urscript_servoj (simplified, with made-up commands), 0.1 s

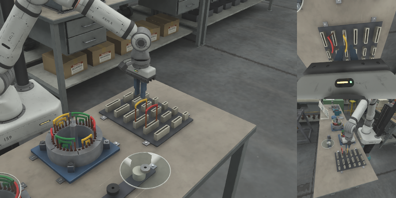R joints -47 27 96 0 57 131, 436 397 1003, 0 0 -100, -99 -10 0, 19. Torso joints 485. Camera 1246 -345 1675, -60 59 -54, 68 73 3
servoj([-0.8133, 0.4720, 1.6690, -0.0025, 1.0025, 2.2850])
rq_move(211)
set_torso([0.485])

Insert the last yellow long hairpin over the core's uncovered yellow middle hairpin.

servoj([-0.8132, 0.4866, 1.6823, -0.0023, 0.9748, 2.2890])
